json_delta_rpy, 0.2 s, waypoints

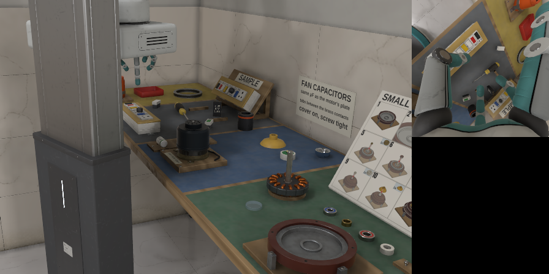R 360 319 227, 32 34 -88, 90 -39 18, 69, tips 0 -43 146, 112 -37 129, 25 35 146, -25 34 146, -113 -37 129. Base. Camera -742 -1060 544, 69 64 -32, 68 -73 2

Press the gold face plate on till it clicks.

{"arm": {"position": {"x": 2.0, "y": 2.1, "z": 11.5}, "rotation": {"roll": 4.4, "pitch": -4.3, "yaw": -0.2}, "thumb": {"thumb_x": 0.0, "thumb_y": -0.1, "thumb_z": 0.0}, "index": {"index_x": -0.2, "index_y": 0.0, "index_z": 0.8}, "middle": {"middle_x": 0.0, "middle_y": 0.2, "middle_z": 0.3}, "ring": {"ring_x": -0.2, "ring_y": 0.6, "ring_z": 0.8}, "little": {"little_x": -0.4, "little_y": 0.4, "little_z": 0.0}}, "base": {"forward": 0.1, "left": -0.6, "turn_left": 0.0}}
